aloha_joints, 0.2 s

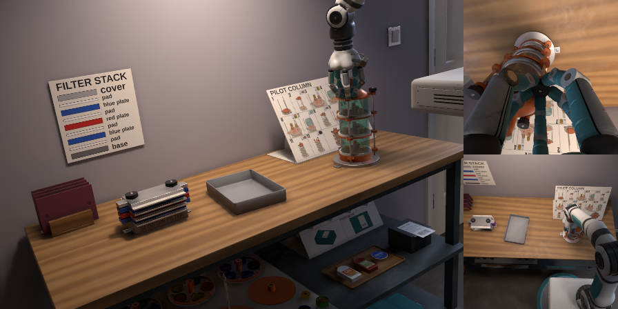R joints -14 17 120 -12 42 -3, 511 77 255, 7 -13 -99, 90 44 1, 21, tips 0 -18 146, 16 -7 145, 10 15 146, -12 15 147, -18 -5 147. Torso joints 797. Base. Camera -537 1117 515, 84 -47 -28, -51 -85 -12
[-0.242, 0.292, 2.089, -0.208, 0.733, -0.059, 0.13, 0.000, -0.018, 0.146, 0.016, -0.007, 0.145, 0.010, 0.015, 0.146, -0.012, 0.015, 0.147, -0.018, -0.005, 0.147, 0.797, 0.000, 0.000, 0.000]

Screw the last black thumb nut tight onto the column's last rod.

[-0.245, 0.295, 2.086, -0.217, 0.734, 0.418, 0.04, 0.000, -0.011, 0.143, 0.009, -0.001, 0.142, 0.004, 0.007, 0.141, -0.004, 0.006, 0.140, -0.006, -0.003, 0.140, 0.797, 0.000, 0.000, 0.000]
